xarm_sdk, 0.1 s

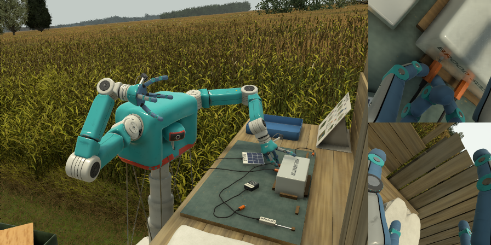R 315 -373 498, 97 23 -7, 24 -95 18, 126, tips 0 -73 123, 72 0 123, 0 72 123, -72 0 123. L 566 217 65, 51 6 -86, 85 11 51, 67, tips 0 98 106, 10 0 122, 0 17 79, -11 0 122. Base. Camera 964 -1226 783, -52 79 -33, 84 55 0
right.set_servo_cartesian([314.9, -372.5, 497.7, 111.4, -78.9, 82.5])
right.set_gripper_position(850)
right.move_thumb(0.0, -72.6, 123.2)
right.move_index(72.4, 0.0, 123.3)
right.move_middle(0.0, 72.4, 123.3)
right.move_ring(-72.4, 0.0, 123.3)
left.set_servo_cartesian([566.5, 216.5, 64.7, 149.1, 0.0, 97.3])
left.set_gripper_position(454)
left.move_thumb(0.0, 98.0, 105.6)
left.move_index(10.4, 0.0, 122.5)
left.move_middle(0.0, 17.2, 79.4)
left.move_ring(-10.9, 0.0, 122.3)
base.move(0.0, 0.0, 0.0)

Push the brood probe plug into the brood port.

right.set_servo_cartesian([315.7, -372.4, 497.6, 111.4, -78.9, 82.6])
left.set_servo_cartesian([573.8, 218.3, 64.5, 149.0, 0.0, 97.3])
left.set_gripper_position(455)
left.move_thumb(0.0, 98.1, 105.4)
left.move_index(-6.7, 0.0, 112.1)
left.move_middle(0.0, 17.1, 79.4)
left.move_ring(5.2, 0.0, 112.8)
